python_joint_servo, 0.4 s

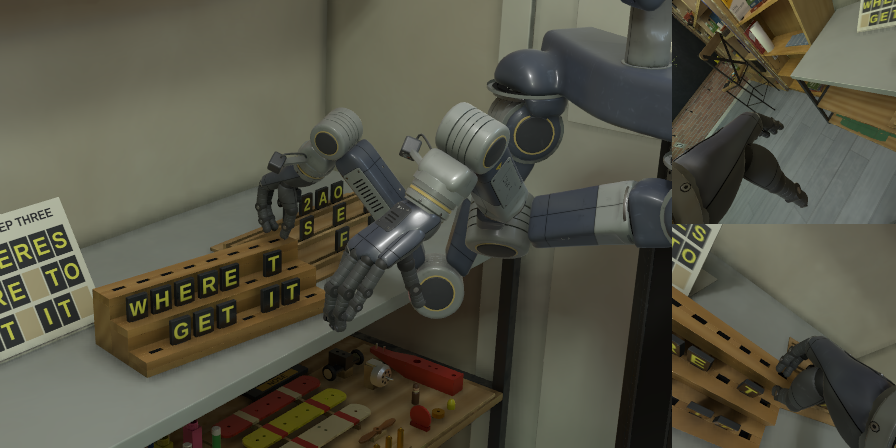R joints 17 30 13 113 -33 -104 22, 401 -470 139, 2 -8 -100, 32 -94 8, 20, tips 15 29 124, 23 64 125, 6 65 126, -10 41 62, -21 39 56. L joints -56 76 53 104 -60 -98 -32, 505 115 261, 0 0 -100, -100 0 0, 96, tips 15 12 123, 21 -106 124, 4 -106 125, -13 -107 122, -28 -104 102. Torso joints 562. Base. Camera 1078 1220 843, -40 -85 -36, -91 42 2
right.servo_j([0.304, 0.515, 0.223, 1.968, -0.581, -1.814, 0.377])
right.gripper.move(0.020)
right.move_thumb(0.015, 0.029, 0.124)
right.move_index(0.023, 0.064, 0.125)
right.move_middle(0.006, 0.065, 0.126)
right.move_ring(-0.010, 0.041, 0.062)
right.move_little(-0.021, 0.039, 0.056)
left.servo_j([-0.981, 1.334, 0.927, 1.821, -1.050, -1.716, -0.551])
left.gripper.move(0.096)
left.move_thumb(0.015, 0.012, 0.123)
left.move_index(0.021, -0.106, 0.124)
left.move_middle(0.004, -0.106, 0.125)
left.move_ring(-0.013, -0.107, 0.122)
left.move_little(-0.028, -0.104, 0.102)
torso.move(0.562)
base.move(0.000, 0.000, 0.000)

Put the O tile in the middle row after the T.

right.servo_j([0.536, 0.519, 0.363, 1.970, -0.375, -1.715, 0.097])
right.move_ring(-0.010, 0.041, 0.066)
right.move_little(-0.021, 0.039, 0.059)
